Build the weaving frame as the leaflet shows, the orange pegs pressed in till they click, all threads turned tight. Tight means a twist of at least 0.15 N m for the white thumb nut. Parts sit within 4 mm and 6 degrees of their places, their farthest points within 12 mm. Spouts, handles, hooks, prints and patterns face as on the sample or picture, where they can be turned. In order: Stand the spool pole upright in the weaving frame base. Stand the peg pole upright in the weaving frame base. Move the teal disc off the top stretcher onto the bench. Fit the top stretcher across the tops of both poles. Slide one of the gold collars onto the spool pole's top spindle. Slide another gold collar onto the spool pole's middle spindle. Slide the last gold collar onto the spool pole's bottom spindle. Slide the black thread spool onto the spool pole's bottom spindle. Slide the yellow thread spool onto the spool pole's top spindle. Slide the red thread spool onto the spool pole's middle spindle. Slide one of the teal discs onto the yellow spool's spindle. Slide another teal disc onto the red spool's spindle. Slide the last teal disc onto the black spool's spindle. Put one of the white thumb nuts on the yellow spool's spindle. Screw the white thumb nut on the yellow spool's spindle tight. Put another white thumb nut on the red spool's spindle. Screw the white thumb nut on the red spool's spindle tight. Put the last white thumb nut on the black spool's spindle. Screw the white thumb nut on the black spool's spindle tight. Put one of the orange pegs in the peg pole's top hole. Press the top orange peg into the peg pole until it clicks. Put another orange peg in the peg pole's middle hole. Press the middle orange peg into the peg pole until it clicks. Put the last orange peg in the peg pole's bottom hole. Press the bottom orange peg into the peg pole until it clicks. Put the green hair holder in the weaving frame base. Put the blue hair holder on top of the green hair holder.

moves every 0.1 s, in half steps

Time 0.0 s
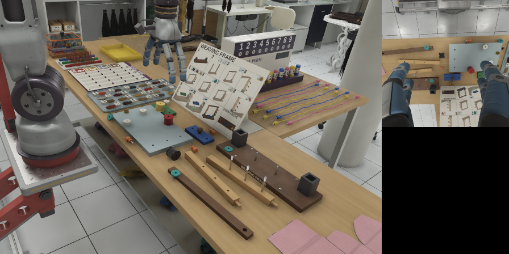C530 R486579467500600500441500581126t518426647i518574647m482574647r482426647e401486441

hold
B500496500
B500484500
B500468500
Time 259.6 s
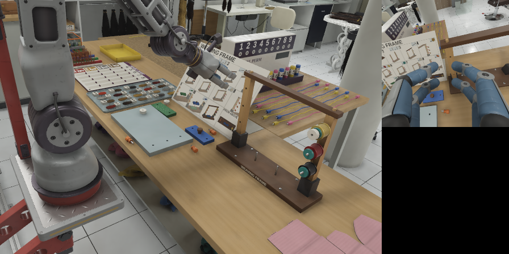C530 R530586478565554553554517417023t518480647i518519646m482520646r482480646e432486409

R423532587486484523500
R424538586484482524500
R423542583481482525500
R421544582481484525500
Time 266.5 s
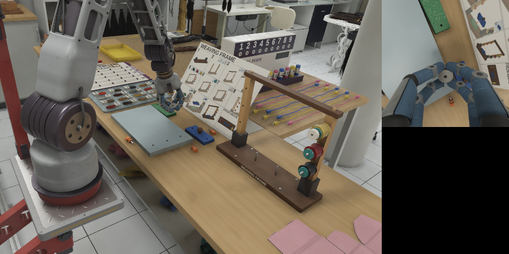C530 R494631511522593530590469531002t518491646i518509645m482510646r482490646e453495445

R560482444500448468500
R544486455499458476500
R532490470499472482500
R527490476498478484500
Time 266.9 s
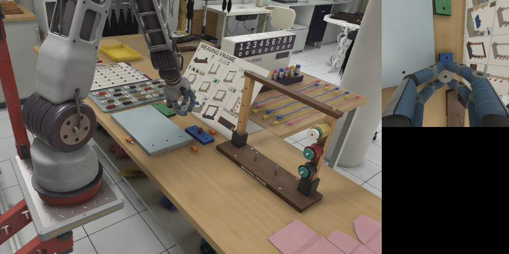C530 R504628502528588538569454556002t518491646i518509645m482510646r482490646e455493438

R527490476498480484500
R526492474500480485500
R537490461499470476500
R553486444497456466500
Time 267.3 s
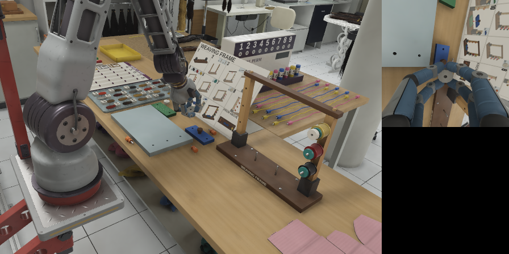C530 R510626496532584543551446567002t518491646i518509645m482510646r482490646e456492434

R562482433495450459500
R561484430492450456500
R561484430489452452500
R559486429487456452500
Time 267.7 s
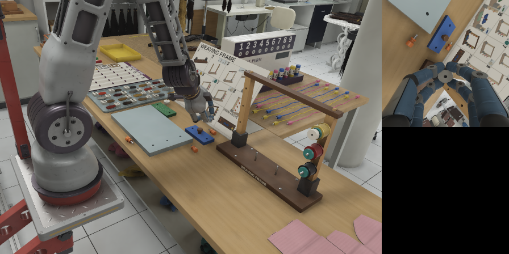C530 R524623482540575553504441581002t518491646i518509645m482510646r482490646e461492426

R557486430486458449500
R555488430483460446500
R555488430482464445500
R552490431480466444500
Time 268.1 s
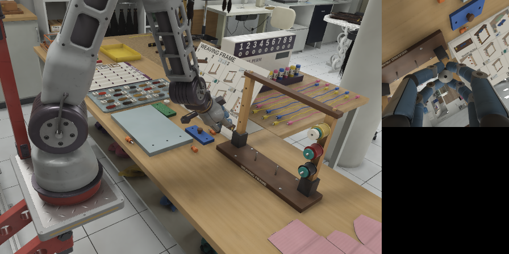C530 R536619467550563559459457580002t518491646i518509645m482510646r482490646e467493419

R550490432478468443500
R548490431476470443500
R548492431474474442500
R548494431472476443500
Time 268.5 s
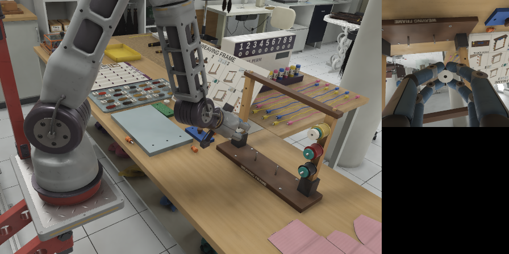C530 R547617452561549562431494572002t518491646i518509645m482510646r482490646e477496411

R545494432470478442500t500503499i500496499m500493498r500506498
R543494433470480442500i500497499m500494498
R540494434470482442500i500496498m500493497r500507497
R540494434468486441500r500506498
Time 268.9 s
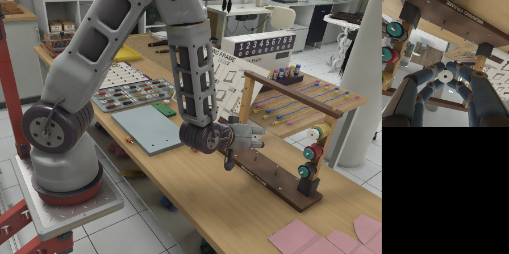C530 R557615438569535563428540557001t518492646i518509645m482510646r482490646e486502401

R540496434466488441500i500497499m500494498
R537498435466490441500t500502499m500495498r500505498
R535498436465492443500t500503499m500494498r500506498
R535498436465496443500i500496498r500507497
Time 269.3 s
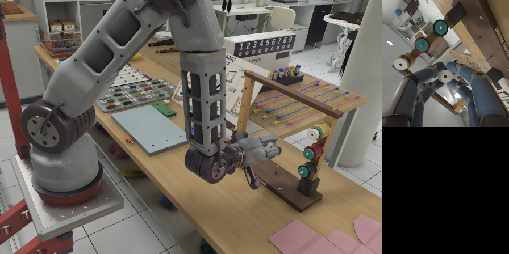C530 R565613424576518562451579537001t519492646i518509645m482510646r482490646e495510390

R533498440466498445500t500502499i500497499m500495498r500505498
R528500447468500450500
R520498461477500462500i500498499m500496498r500504498
R512500477486500477500t500501500i500499500
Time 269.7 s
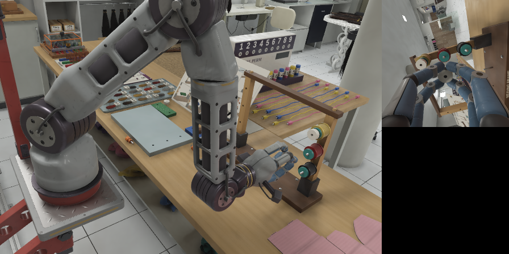C530 R571612412580503560483597517001t519492645i518509645m482510646r482490646e502518381

R505500489494500489500i500498499m500495498
Rt500502499i500497499m500494498r500505498
hold
Rm500495498
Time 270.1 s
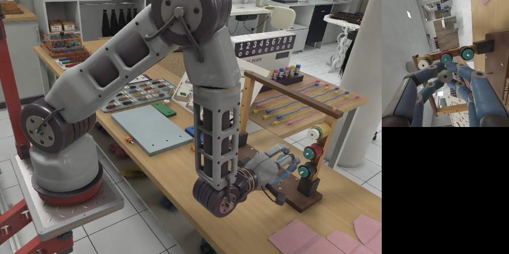C530 R572612411580501560488598514001t519492646i518509645m482510646r482490646e503519380

Rm500494498
R507500503r500506498
R516502509
R527504513500502500500
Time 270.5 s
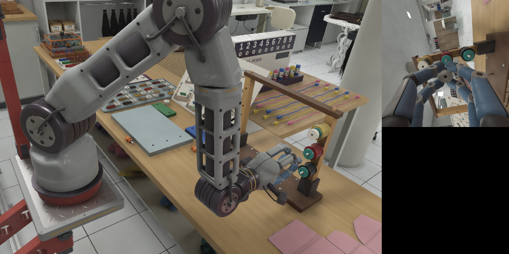C530 R573613412580501560488598514001t519492645i518509645m482510646r482490646e503520381

R540504519
R542504519499502502500
R533502520
R522500515
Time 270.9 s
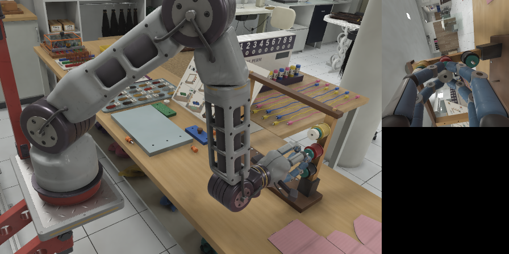C530 R581613416581502559487598514001t519492645i518509645m482510646r482490646e506521385

R517500511
R514500508
R513500510
R510500508
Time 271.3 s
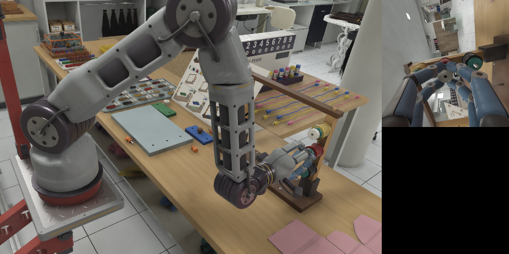C530 R585613418581502559487598514001t519492645i518509645m482510646r482490646e507522387

R507500505502500501500
R505500504528500520500
R503498503567502547500m500495498
R502498501588502564500t499503499i500496498m500494497
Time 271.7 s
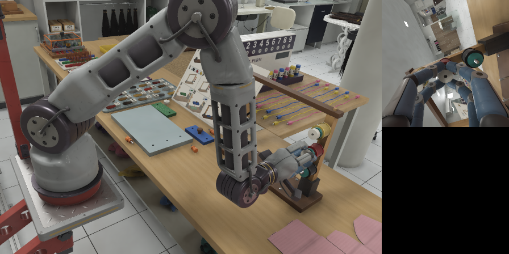C530 R586614419581502559472589536001t519492645i518509645m482510646r482491645e508522388

R502500501595502569500i500495498m500493497r500506498
R500500500597502570500t500504499i500494498m500492497
R499500502597504570500r500506497
R499498502597504570500i500496498m500493497
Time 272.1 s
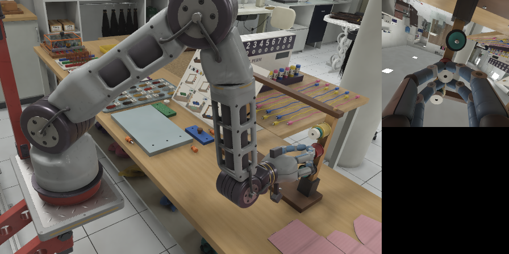C530 R586614419581502559442522579000t519493646i518507645m482509646r482492645e508522388

R500498500597502570500t499501499i500499499m500495498r500503498
R500500500597502568500t499500500i500501501m500499500r500501500
R500500500597502568500t499499500i500502501r500500501
R500500500595502569500m500499500
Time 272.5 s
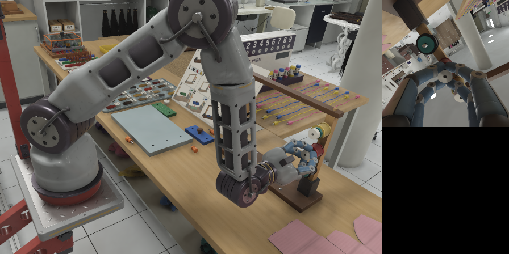C530 R586613419581501559454438564000t519492646i518507645m482508646r482492645e508522388

R500500500595502569500i500502501m500500499r500499500
R500500500597502570500i500503501m500501500
R502500501597502570500i500502500m500500501r500499500
R500500500597502570500t500501500i500499500m500498500r500501500
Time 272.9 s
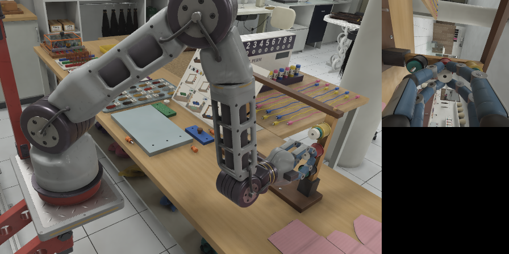C530 R586613419581502559500400503003t518491646i518509646m482509646r482492645e508522388

R500500500597502568500t500504499i500495498m500494498r500505499
R500500500597502568500
R499500502595502569500t500502499i500498499m500497498r500502499
R499500502595502569500i500499500m500498499
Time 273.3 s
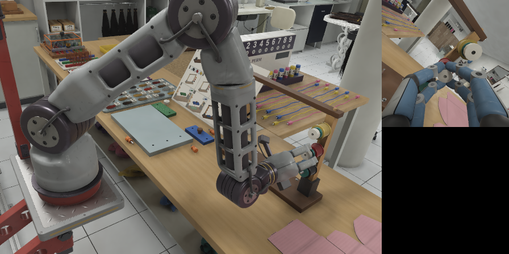C530 R586614419581502559545434440000t519492646i518508645m482508646r482494645e508522388

R499500502597502570500t500500499i500500501m500499500r500499500
R500498500597502570500t500499500m500499500
R500498500597502570500i500501500m500499500r500498501
R500498500597504570500m500500499
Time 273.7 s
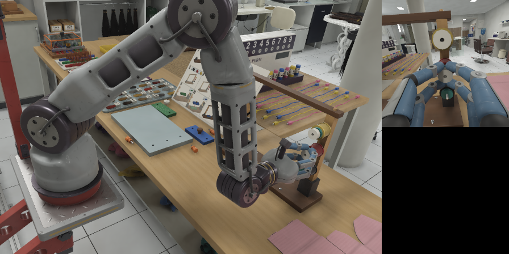C530 R586614419581502559558516420001t519491646i518508646m482508646r482493645e508522388

R500498500596504567500
R500498500596502567500
R500500500596502567500t500502500i500497499m500497499r500501500
R500500500568502550500t500504499i500494498m500493498r500505498
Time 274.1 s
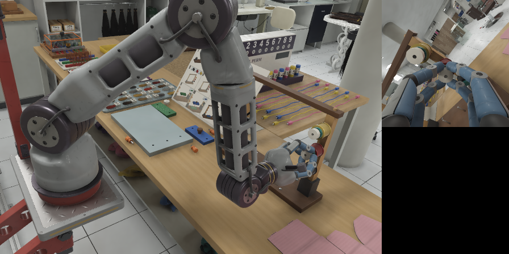C530 R586613419581501559529586458002t519491646i518509646m482509646r482493645e508522388

R500500500530500523500
R500500500507500505500t500501499i500498499m500497499r500501499
hold
Ri500499500m500498499r500501500
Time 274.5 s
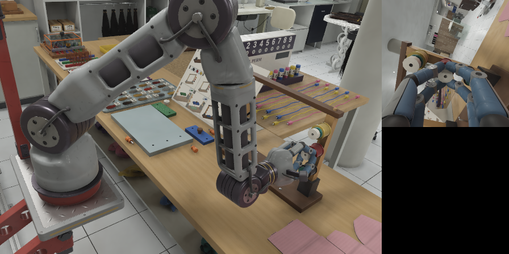C530 R586614419581501559520593470000t519492645i518508645m482508646r482494645e508522388

Rt500499500i500501500m500499499r500499500
Rt500496501i500504501m500503501r500495501
Rt500493501i500507501m500507501r500491501
Rt500493501i500507501m500508501r500491502
Ri500507501m500507501r500493501
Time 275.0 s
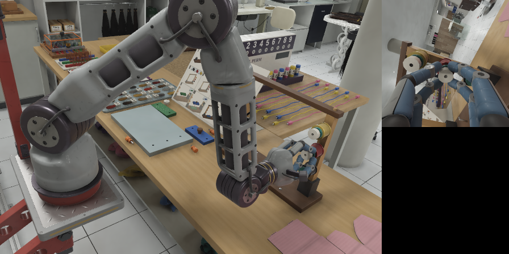C530 R586613419581501559520593470012t519486646i518514646m482513646r482487646e508522388

Ri500503500m500503500r500497500
R500500500472500480500i500501500r500499500
R500500500432498450500
R500500500408498434500
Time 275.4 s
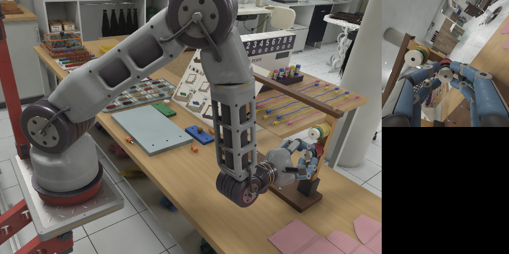C530 R586613419581501559536579450017t519484647i518517647m482516646r482484646e508522388

R500500500403498430500
R500500500401498429500
R500500500401498429500
R500500500403498430500
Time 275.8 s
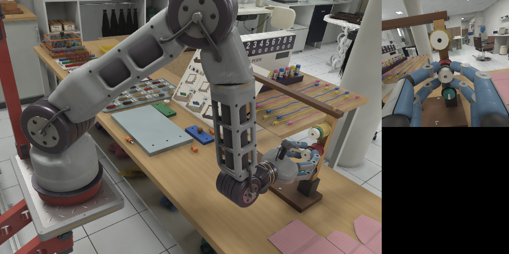C530 R586614419581501559559501419017t519484647i518517647m482516646r482484646e508522388

R500500500403498430500
R500500500401498429500
R500500500401498429500
R500500500401498429500
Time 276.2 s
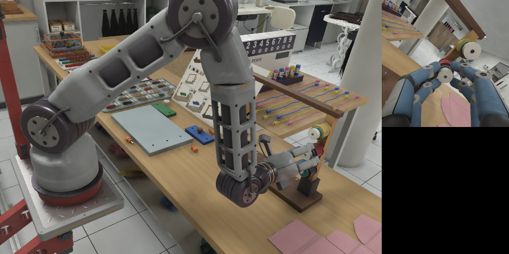C530 R586614419581501559538423449017t519484647i518517647m482516646r482484646e508522388

R500500500401498429500
R500500500401498429500
R500500500403498432500
R500500500403498432500
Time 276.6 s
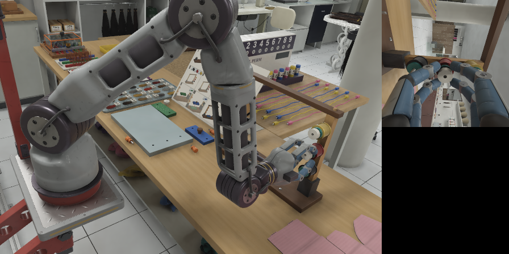C530 R586614419581501559489402517017t519484647i518517647m482516646r482484646e508522388

R500500500401498429500
R500500500401498429500
R500500500401498429500
R500500500401498429500
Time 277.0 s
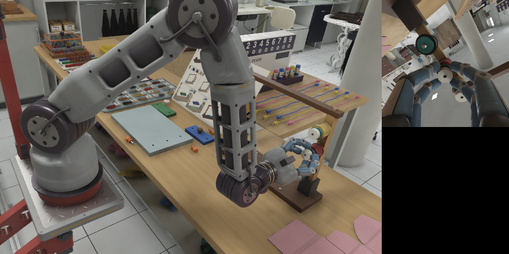C530 R586613419581501559448455573017t519484647i518517647m482516646r482484646e508522388

R500500500401498429500
R500498500401498429500
R500500500403498430500
R500500500403498430500
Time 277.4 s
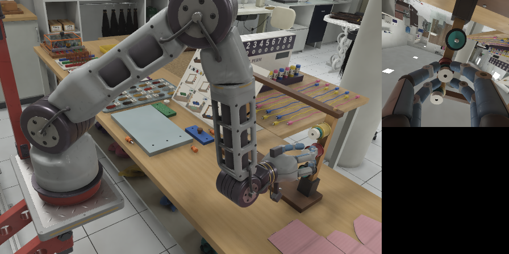C530 R586613419581501559446542573017t519484647i518517647m482516646r482484646e508522388

R500500500401498429500
R500500500401498429500
R500500500403498430500
R500500500432498450500
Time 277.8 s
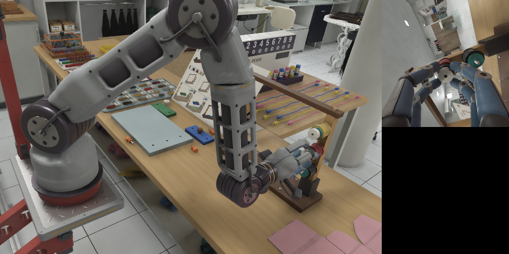C530 R586613419581501559485597519017t519484647i518517647m482516646r482484646e508522388

R500500500470500479500
hold
hold
Rt500501500
Rt500504500i500496500m500496500r500504500
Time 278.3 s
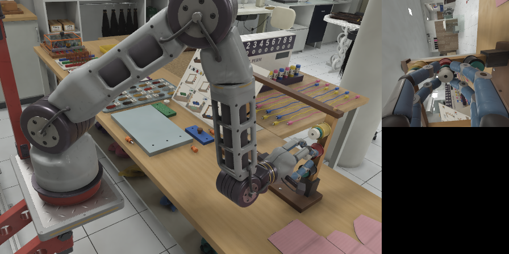C530 R586613419581502559494600506016t519484647i518516647m482516646r482484646e508522388

Rt500505500i500495500r500505500
Rt500505500i500495500m500495500r500505500
Rt500501499i500498499m500498499r500502499
Rt500505498i500493497m500493497r500507497
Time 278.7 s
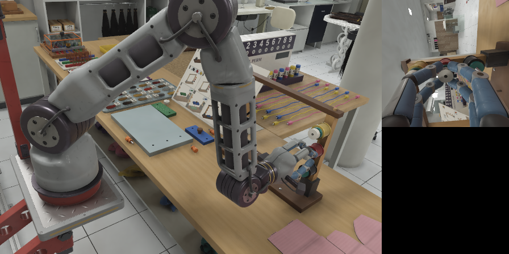C530 R586613419581502559494600506007t519489646i518512646m482512646r482489646e508522388

Rt500508496i500488495m500488495r500511495
Rt500506498i500491497m500491497r500508497
Rt500506498i500491497m500492497r500507498
R500500500528500520500m500493497r500507497
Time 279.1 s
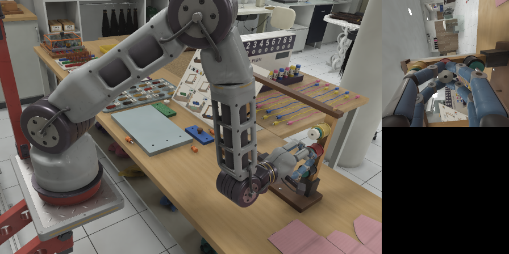C530 R586614419581502559492599508000t519493645i518508645m482507644r482493644e508522388

R500500500568502550500i500492496
R500498500592502566500t499505498i500491496m500492497r500507497
R500498500597502570500t499506498i500491496m500491497r500508497
R498500499597502570500t499506497i500490495m500490496r500509496
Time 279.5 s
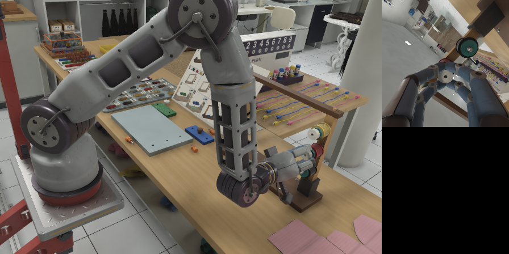C530 R586614419581502559452560564000t519494645i518507645m482507645r482494644e508522388

R498498499597502570500i500490496
R500498500599502571500t500504498i500492497m500492497r500507497
R500498500599502571500t500503499i500494498m500494498r500505498
R500498500599502571500i500495498m500495498r500504499
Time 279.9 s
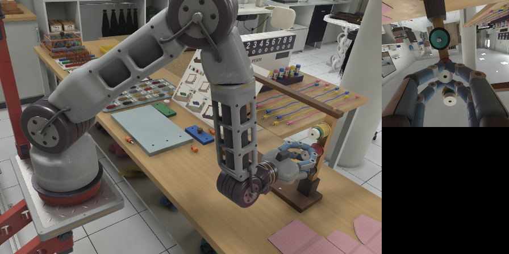C530 R586614419581502559443475578000t519493645i518506645m482507645r482494645e508522388

R500500500599502571500t500502500i500497499m500497499r500503500
R500500500599502571500t499501500i500498500m500498500r500502500
R500500500599502571500t499500500i500499500m500499500r500501500
R500500500597502570500m500499500
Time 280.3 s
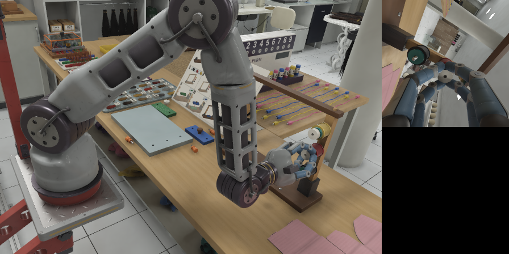C530 R586614419581501559477409533000t519492646i518507646m482507646r482494646e508522388

R500500500597502570500i500501500r500499500
R500500500598502573500t500499500m500501500
R500500500598502573500
R500500500599502571500
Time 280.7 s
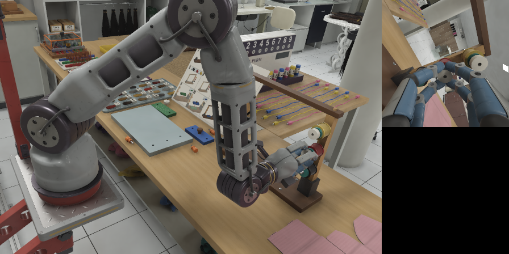C530 R586614419581502559529411464000t519491646i518507645m482508646r482493645e508522388

R500500500599502571500r500499500
R500500500599502571500
R500500500599502571500
R499500502599502571500t500501500m500499500
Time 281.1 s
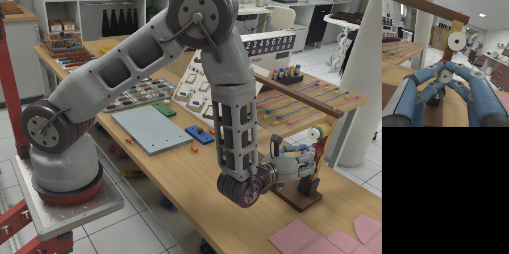C530 R586614419580501559559481421000t519491646i518507645m482508646r482493645e508522388

R499498502597504570500i500499500r500501500
R500498500597504570500
R500498500599502571500i500500501r500499500
R500500500599502571500m500499500
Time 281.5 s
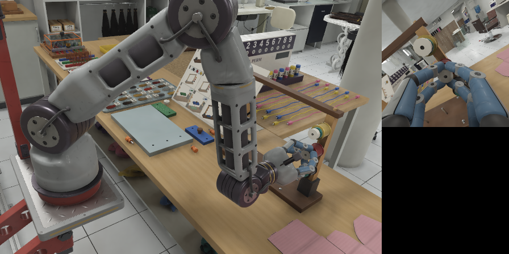C530 R586614419581502559544565438000t519492646i518507646m482509646r482493645e508522388

R500500500597502570500t500499500i500501500
R500500500570502550500r500499501
R500500500530500521500
R500500500507500505500m500500499
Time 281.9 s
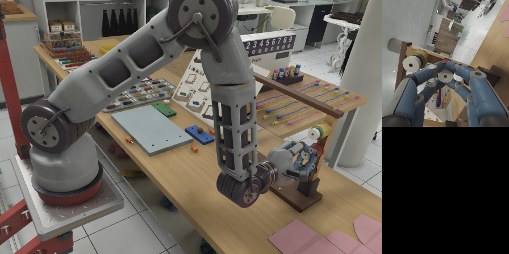C530 R586614419581501559521593470000t519491646i518508646m482508646r482493646e508522388

hold
Rm500501500r500499500
Rt500499500i500502500r500498500
Rt500496501i500505501m500504501r500495501
Rt500494501i500507501m500506501r500492501
Rt500494501i500507501m500507501r500492501
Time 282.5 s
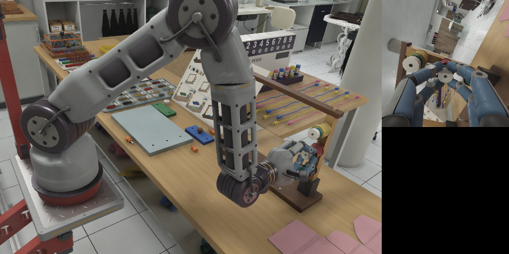C530 R586614419581502559520593470008t519488647i518511646m482512646r482489646e508522388

Ri500505500
Rm500502500
Ri500501500
R500500500498500499500
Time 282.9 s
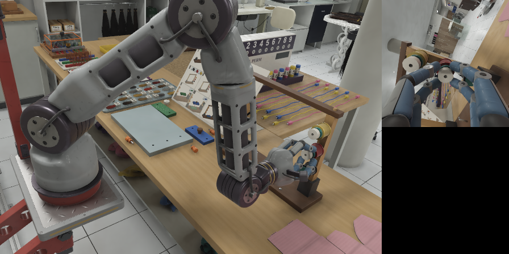C530 R586614419581502559520593470016t519484647i518516647m482516647r482484647e508522388

R500500500472500480500
R500498500434498451500
R500500500408498434500
R500500500403498430500
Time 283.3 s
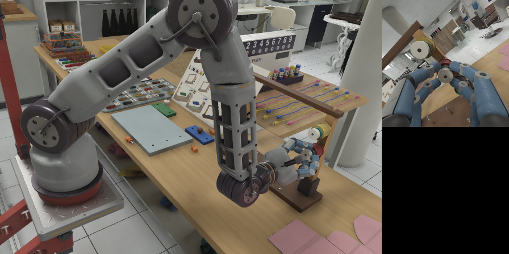C530 R586614419581502559549554432016t519484647i518516647m482516647r482484647e508522388

R500500500401498429500
R500500500401498429500
R500500500401498429500
R500500500401496429500
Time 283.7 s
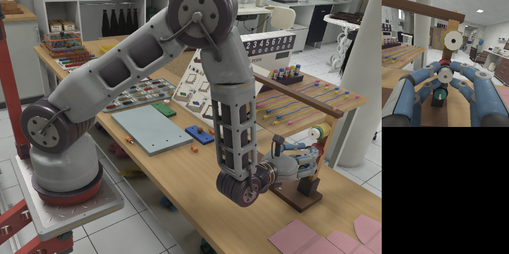C530 R586613419581502559556468424016t519484647i518516647m482516647r482484647e508522388

R500500500403496430500
R500500500403498430500
R500500500401498429500
R500500500401498429500
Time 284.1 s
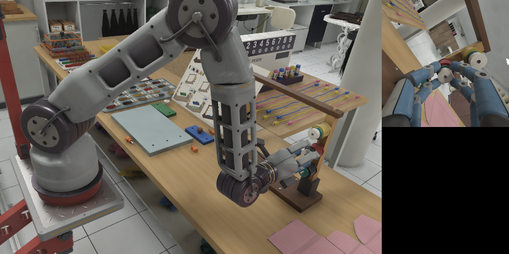C530 R586613419581502559522406473016t519484647i518516647m482516647r482484647e508522388

R500500500401498429500
R500500500401498429500
R500500500403498430500
R500500500403498430500
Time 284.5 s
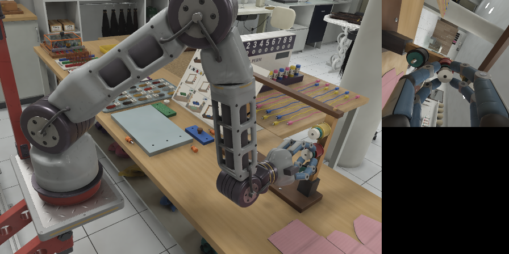C530 R586614419581501559471414542016t519484647i518516647m482516647r482484647e508522388

R500500500401498429500
R500500500401498429500
R500500500401498429500
R500500500401498429500
